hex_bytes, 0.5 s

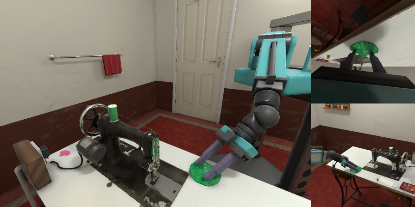R 158 390 381, -72 69 -12, 16 0 -99, 54. Camera 1168, -1 34 94, 100 3 0

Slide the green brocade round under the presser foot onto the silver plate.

7617C48A980080080094A
